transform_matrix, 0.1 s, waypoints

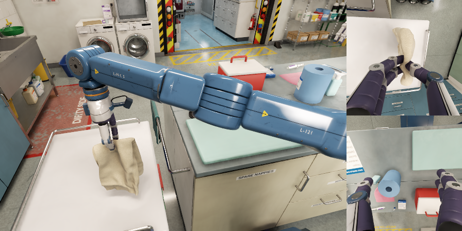R 547 -225 422, 0 0 -100, 0 100 0, 126, tips 0 -75 146, 12 74 147, -12 74 147. L 313 778 272, -15 -3 -99, -99 4 15, 0, tips 0 9 146, 12 -5 147, -12 -4 148. Camera -136 678 676, 79 -15 -59, -21 -98 -3
right matrix: -1.000 0.000 -0.003 0.547 0.000 1.000 0.000 -0.225 0.003 0.000 -1.000 0.422; gripper: 0.126; thumb: 0.000 -0.075 0.146; index: 0.012 0.074 0.147; middle: -0.012 0.074 0.147
left matrix: -0.036 -0.988 -0.152 0.313 -0.999 0.040 -0.027 0.778 0.033 0.151 -0.988 0.272; gripper: 0.000; thumb: 0.000 0.009 0.146; index: 0.012 -0.005 0.147; middle: -0.012 -0.004 0.148

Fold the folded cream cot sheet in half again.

right matrix: -1.000 0.000 -0.002 0.547 0.000 1.000 0.000 -0.225 0.002 0.000 -1.000 0.423
left matrix: -0.032 -0.988 -0.148 0.318 -0.999 0.036 -0.023 0.777 0.028 0.148 -0.989 0.252; thumb: 0.000 -0.017 0.131; index: 0.012 0.015 0.136; middle: -0.012 0.019 0.136
